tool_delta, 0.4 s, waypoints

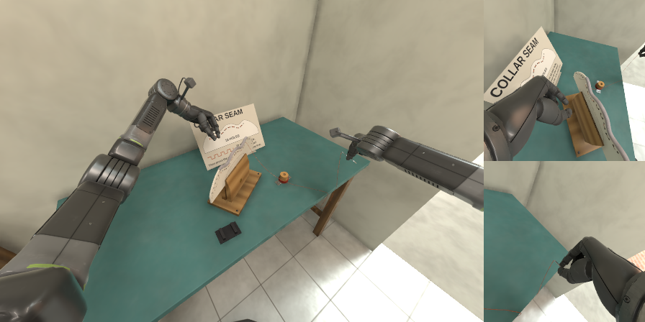R 395 415 507, 7 96 27, 52 -27 81, 0, tips 15 40 124, 16 53 126, 7 44 70, -9 40 63, -22 39 57. L -108 352 564, 47 77 -43, -42 -23 -88, 1, tips 15 -35 124, 16 -58 126, 6 -44 75, -10 -40 66, -21 -39 59. Base. Head 14 35. Camera 578, -1 65 76, 100 2 0

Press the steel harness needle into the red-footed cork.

R601456523511550506500t500504499i500498499m500500500r500500501l500500500 L500500500500500500499t500500500i500500500m500500500r500500500l500500500 B500500500
